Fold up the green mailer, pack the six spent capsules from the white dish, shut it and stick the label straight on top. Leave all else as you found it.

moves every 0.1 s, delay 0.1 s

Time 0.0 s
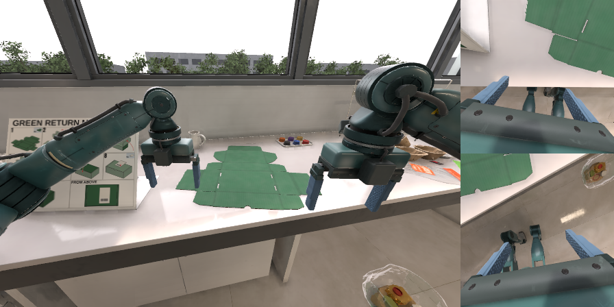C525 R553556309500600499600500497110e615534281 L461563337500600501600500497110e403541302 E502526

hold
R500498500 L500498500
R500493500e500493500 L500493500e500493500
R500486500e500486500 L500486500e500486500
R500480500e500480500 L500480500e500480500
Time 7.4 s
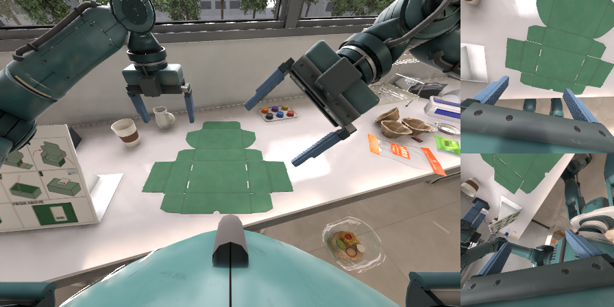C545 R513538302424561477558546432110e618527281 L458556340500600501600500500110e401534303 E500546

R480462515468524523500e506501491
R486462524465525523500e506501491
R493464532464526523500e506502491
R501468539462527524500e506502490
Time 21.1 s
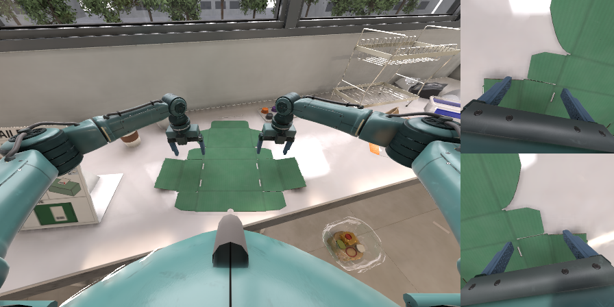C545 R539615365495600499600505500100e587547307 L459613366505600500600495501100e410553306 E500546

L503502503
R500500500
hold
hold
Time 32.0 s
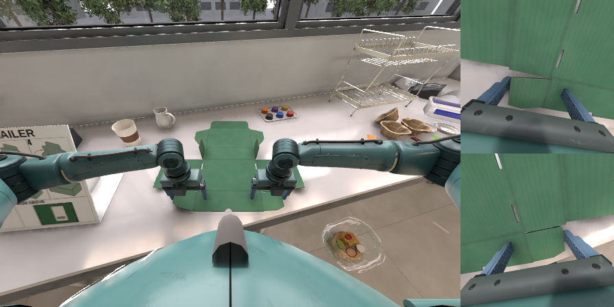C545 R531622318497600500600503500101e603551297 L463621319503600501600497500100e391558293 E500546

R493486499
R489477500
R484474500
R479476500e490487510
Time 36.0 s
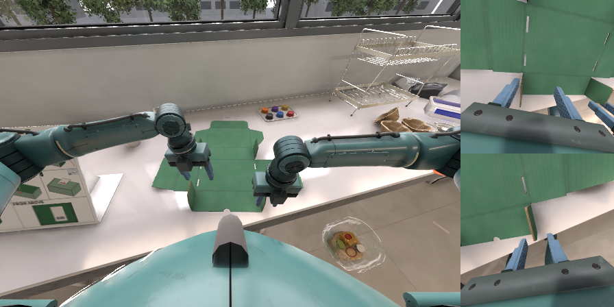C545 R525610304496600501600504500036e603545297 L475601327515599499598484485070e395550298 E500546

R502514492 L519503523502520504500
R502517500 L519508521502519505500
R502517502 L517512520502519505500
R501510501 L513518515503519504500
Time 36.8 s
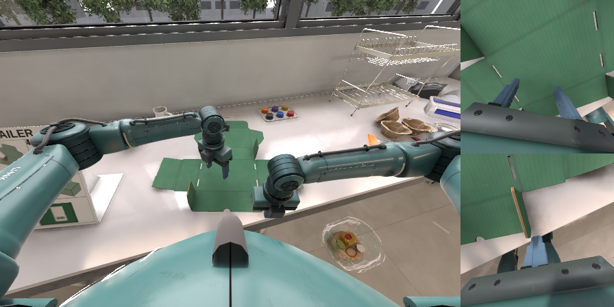C545 R526617300500600500600500500000e601549298 L487613340501600499575498434070e417552309 E500546

hold
L500500500500500500500
hold
L500502500
R497500501 L497510500e500501500
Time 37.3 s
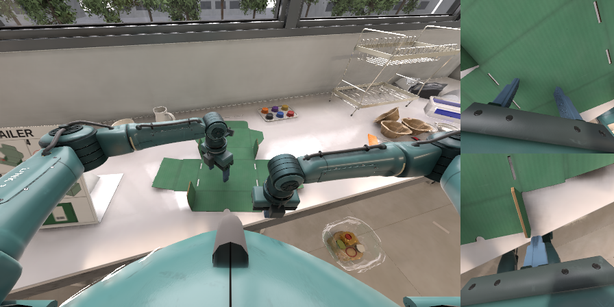C545 R526617300500600500600500500000e601549298 L487616340500600500570500429070e419554309 E500546

R493500503 L495518500
R494500507 L497518500
R498498510 L499514500
R500489512499501500500 L500511500
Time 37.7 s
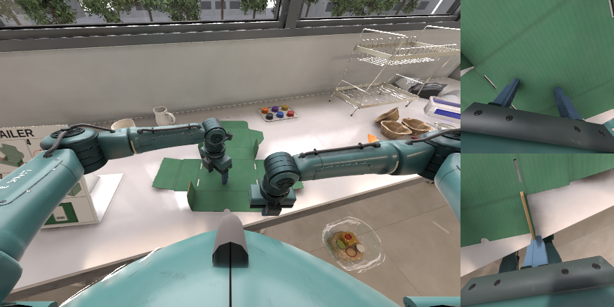C545 R524617302500600500600500500000e599550300 L486620341500600500571500429070e419555309 E500546

R501479515499502500500e501485502
R500476521
R500478526
R500482530
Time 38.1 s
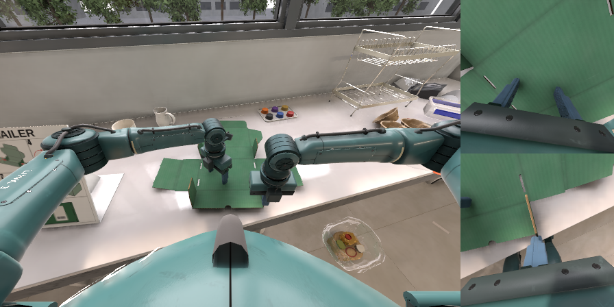C545 R524609308500600499600500499000e599545301 L486620341500600501571500429070e419555310 E500546

R501486533
R501493534
R501499537
R502507537
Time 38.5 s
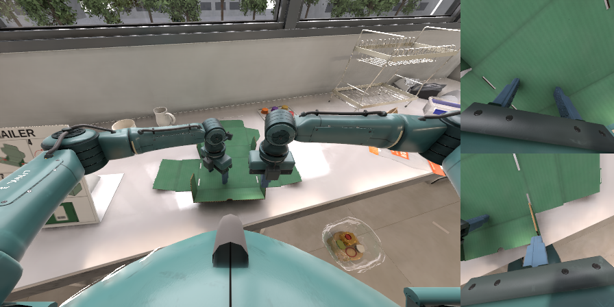C545 R524602320500600499600500499000e598541302 L487620342500600501571500429070e419556310 E500546

R502512537501500500500
R503503540503500500500e492496505
R503492544504500500500
R502488552506500500500
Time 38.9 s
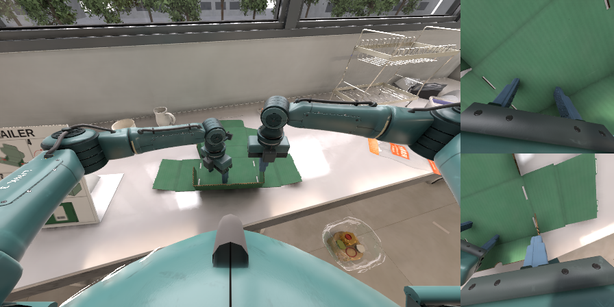C545 R525601335500600502600500498000e595540304 L486620341500600501571500429070e419555310 E500546

R501492555506500500500
R500497557506500500500
R500499558506499500500
R501500557507499500500e475500510
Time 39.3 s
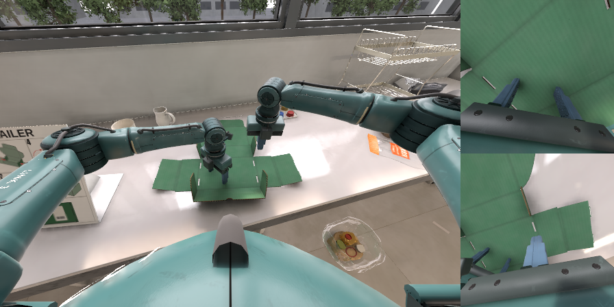C545 R525598358500600510600500498000e587538308 L486620341500600501571500429070e419555309 E500546

R501501557507500500500e470498511
R501507555506500500500
R500513549506500500500
R500511531
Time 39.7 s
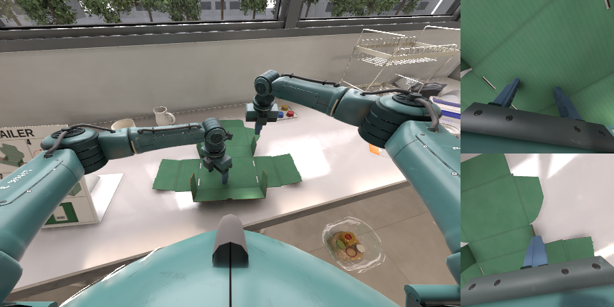C545 R526600381500598518600500499000e575539312 L487620341500600501571500429070e419555309 E500546

hold
hold
hold
hold
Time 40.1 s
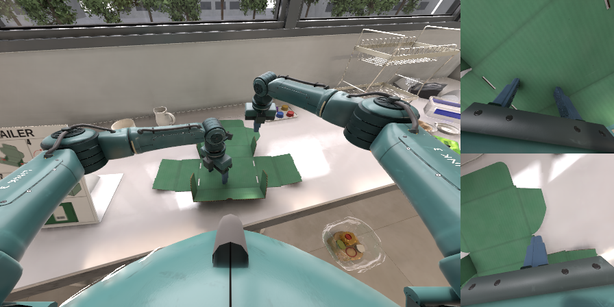C545 R526602386500598520600500499000e569541313 L486620341500600501571500429070e419555309 E500546

hold
R500502502
hold
R499502502
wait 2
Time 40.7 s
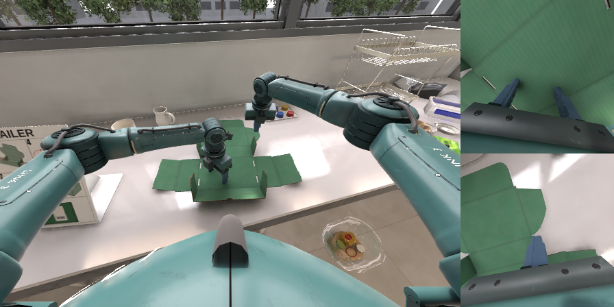C545 R526602386500598520600500498000e568541313 L486620341500600501571500429070e419555309 E500546

hold
R494516507500498500500
R489530512500495500500
R491536508500495500500
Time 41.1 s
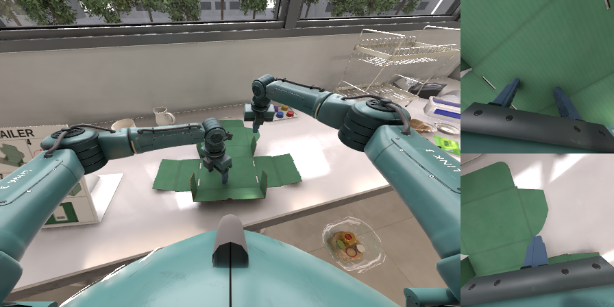C545 R524606388500598520600500501000e566542314 L486620341500600501571500429070e419555310 E500546

R497531502501496500500
R501520495
R501506491
R501491489
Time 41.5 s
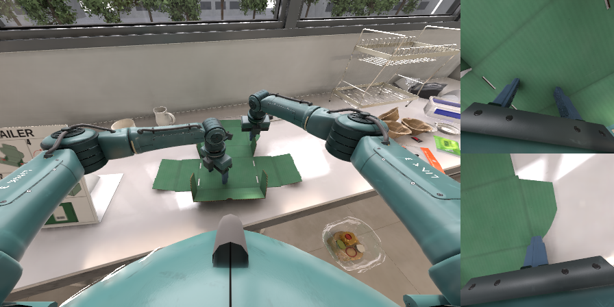C545 R523616387499598521600500505000e562549313 L486620341500600501571500429070e419555309 E500546

R500482488e518486500
R500479485
R501479482
R501484478
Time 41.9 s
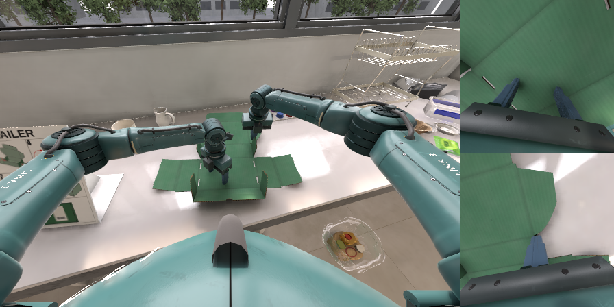C545 R523609382499597523600500505000e571545313 L487620341500600501570500429070e419555309 E500546

R501489475
R501494472
R502501470
R502506469
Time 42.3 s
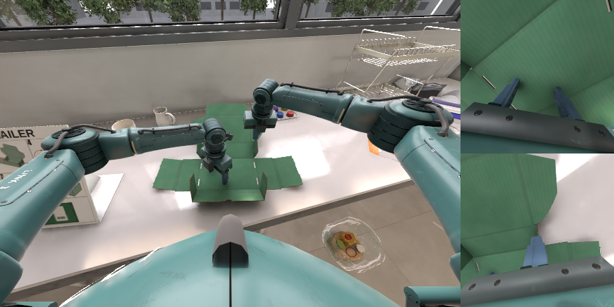C545 R523602373498597524600500505000e580541311 L487621341500600501570500429070e419555310 E500546

R501511469e514499495
R502516470496500499500
R502520473
R502522484
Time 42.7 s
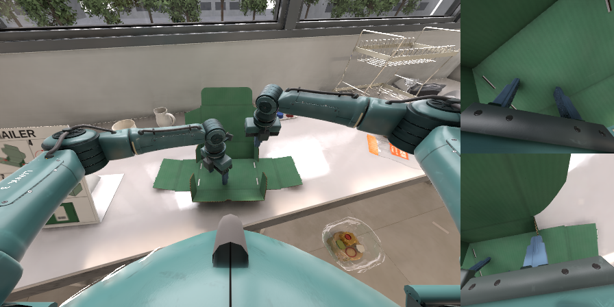C545 R524601361499597523600500506000e587539308 L487621341500600501570500429070e419556310 E500546

R502521495
R502519502
hold
hold
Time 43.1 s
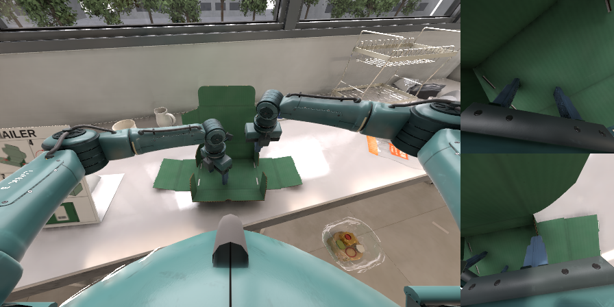C545 R524603358499598521600500506000e589540308 L487621342500600501570500429070e419556310 E500546

R503517501
R504516497500500500500
R504515495
R504515493
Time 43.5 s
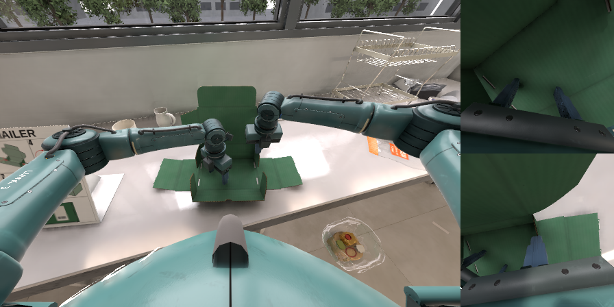C545 R524604356498598521600500506000e590541307 L487621341500600501570500429070e419556310 E500546

R502515492
R502514493
R501512496
hold
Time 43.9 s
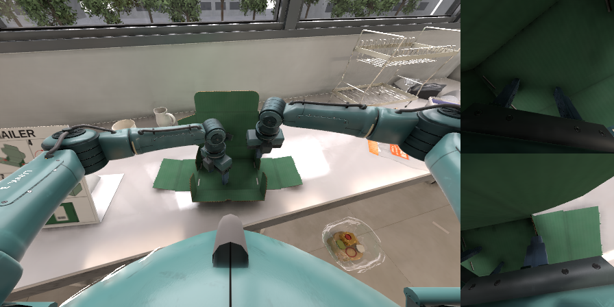C545 R525606352499598522600500506000e592542306 L487621341500600501570500429070e419556310 E500546

hold
hold
L497495499499508500460
L496478499499516500460
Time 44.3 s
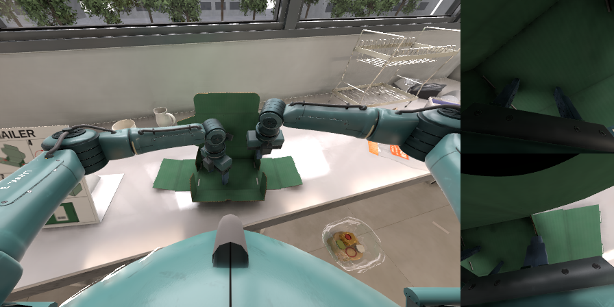C545 R525606351499598521600500506000e592542306 L486621341500600501570500428070e419556310 E500546

L497462501500519500460
R501507502 L498459500500519500467
L497460499500519500500
L493463496499519500500
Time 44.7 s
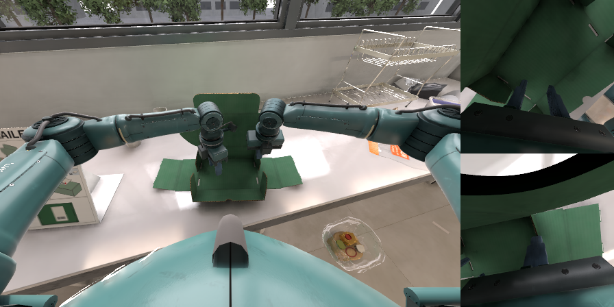C545 R525606351499598521600500506000e592542305 L485606340500600500547500412036e416549310 E500546

L488469487499519500500
L483478478500520500500e477485492
L478489472500520500500
L476497470499518500500
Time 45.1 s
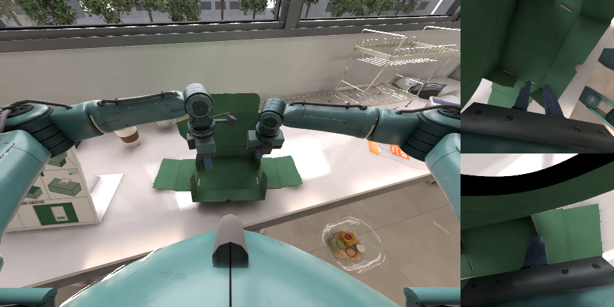C545 R525606351499598521600500506000e592541305 L479593333500600501520501402026e410542308 E500546

L476501469499513500500
L477503469499508500500
L482509477
L489514487
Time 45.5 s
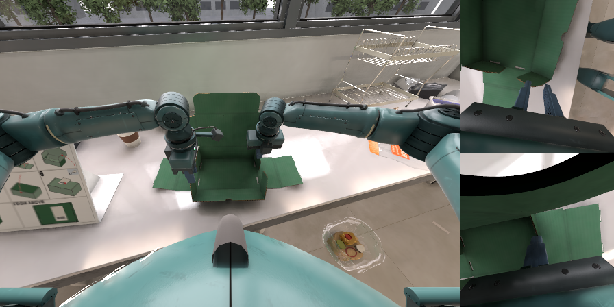C545 R525606351499598521600500506000e592542305 L469593320501600500502500400026e398541302 E500546

L496517495499500501500
L499515500
L500509505
L499506509
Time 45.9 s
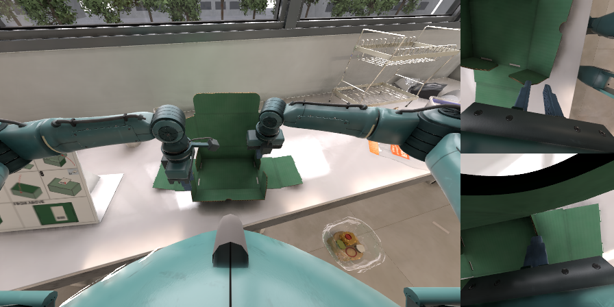C545 R525606351499598521600500506000e592542305 L467598318500600500502500400026e395544299 E500546

L499507517
L499508523499500500500
L500512526
L500514526
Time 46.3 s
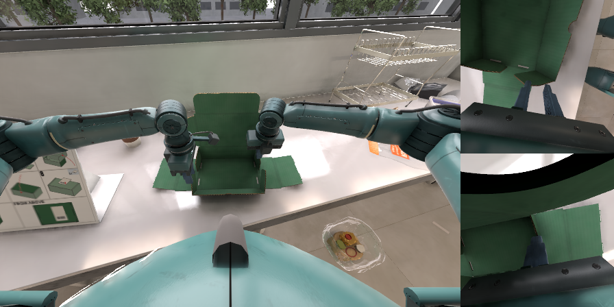C545 R525606351499598521600500506000e592542305 L467599326500600501502501400026e396544300 E500546

L499514527
L499513529499500500515e509501506
L499511528
L499510525500500500530
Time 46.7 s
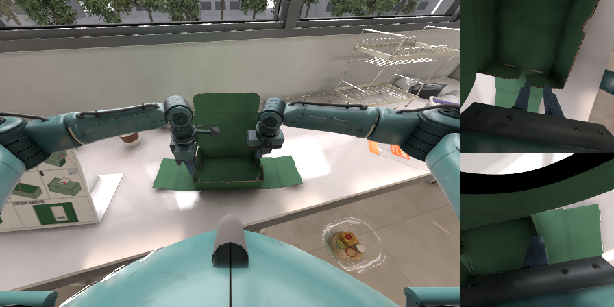C545 R525605351499598521600500506000e592541305 L467602337500600500502500400026e399545303 E500546

L500507521
L500505518500500500540
L501506512500499500532
L502506506501499500508
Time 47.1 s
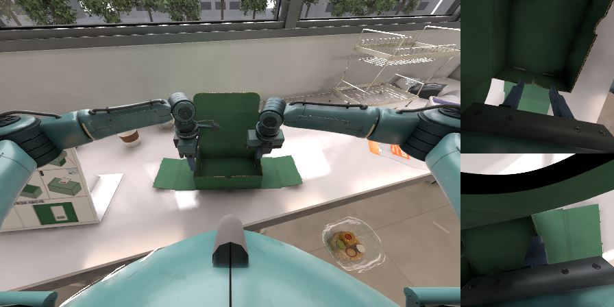C545 R525605351499598522600500506000e592541305 L467603344500600499502499400054e403545305 E500546

L502508503
R501505502 L502508500500500500496
R501496502 L502510500
R504487501e503489499 L502511501500500500505
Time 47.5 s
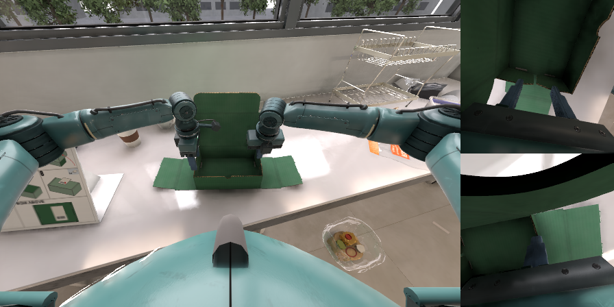C545 R525605351499598521600500506000e592541305 L467603345500600500503500400056e404545305 E500546

R520484500497500500500 L502512501
R538489497494501500500 L502513501
R548498496492501500500 L501515500
R549504496492501500500
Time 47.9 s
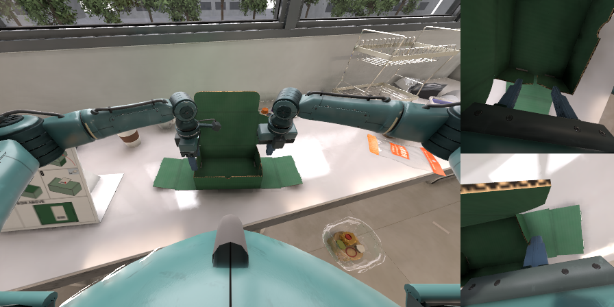C545 R536600350499599516600500505000e598538302 L467603345500600501503501400059e404545305 E500546

R546515496492501499500
R543523495493501499500
R541529495493501500500e516506485
R538528496493501500500e512506488
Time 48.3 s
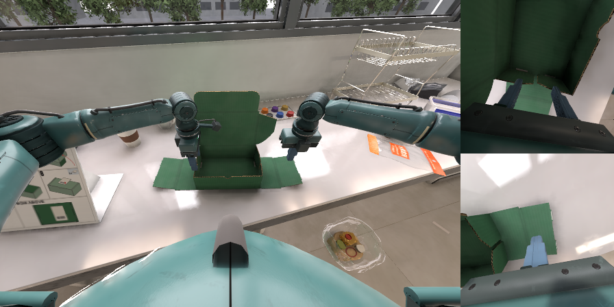C545 R555606347500600506600500504000e608540294 L467603345500600501503501400059e404545305 E500546

R524518498
R508507500498500499500
hold
hold
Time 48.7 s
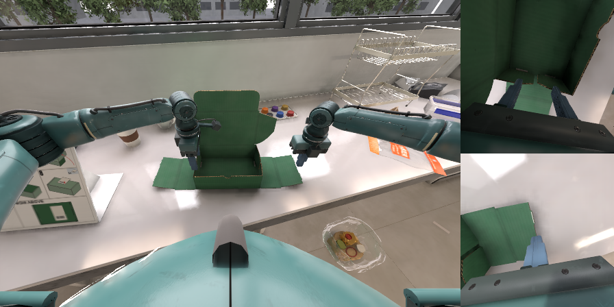C545 R563612346500600500600500503000e612542290 L468603345500600501503501400059e404545305 E500546

R506506503
R511512504500501500500
R509521504
R502524503
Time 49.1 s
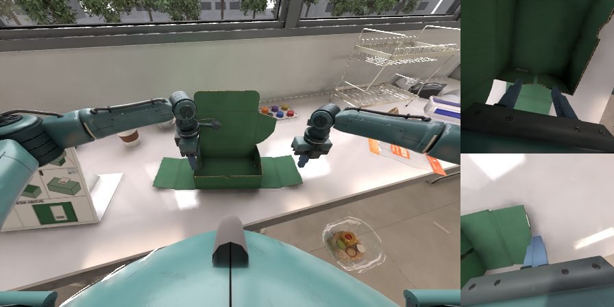C545 R566615347500600500600500502000e612542290 L468603345500600501503501400059e404545305 E500546

R496517501
R493507501500500501500
R493498502500500506500
R494494502500500512500
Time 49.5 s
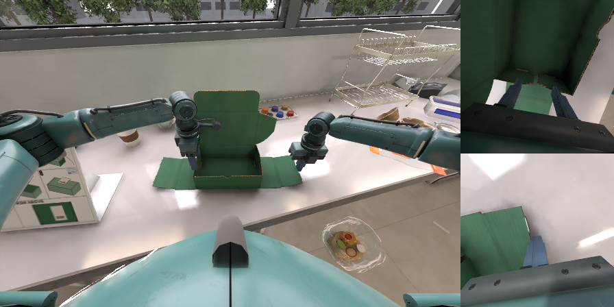C545 R565620347499600500600501502000e611545290 L468603345500600501503501400059e404545305 E500546

R491490501499500516500
R487488501499499518500
R482489501500499518500
R477492501500500518500
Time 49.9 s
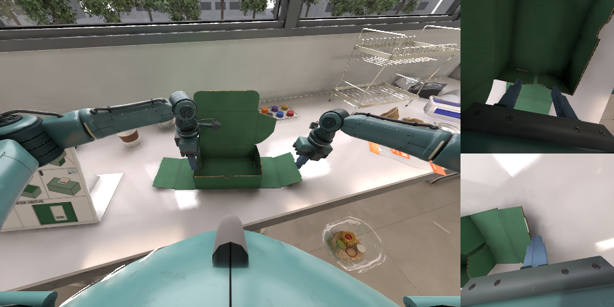C545 R562616347477597500597523502000e615546286 L467603345500600501503501400059e404545305 E500546

R473498501499499515500
R474504500499499511500e496506503
R476506501e494503506
R477510500499500502540
